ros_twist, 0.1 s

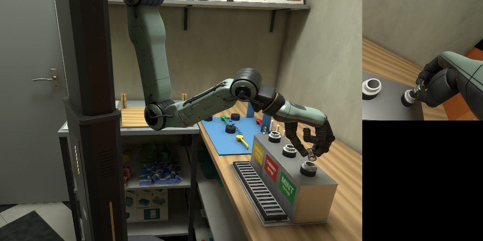R 340 -493 211, 24 -25 -94, 65 -67 35, 12, tips 18 39 148, 31 69 150, 8 71 150, -13 51 68. Base. Camera -309 -800 533, 53 77 -37, 83 -56 3

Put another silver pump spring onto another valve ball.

twist: {linear: {x: 0.002, y: 0.006, z: -0.045}, angular: {x: 0.11, y: 0.06, z: 0.04}}
gripper: {position: 0.000}
thumb: {thumb_x: 0.000, thumb_y: 0.000, thumb_z: 0.000}
index: {index_x: 0.000, index_y: 0.000, index_z: 0.000}
middle: {middle_x: 0.000, middle_y: 0.000, middle_z: 0.000}
ring: {ring_x: 0.000, ring_y: 0.000, ring_z: 0.000}
cmd_vel: {linear: {x: 0.000, y: 0.000}, angular: {z: 0.00}}
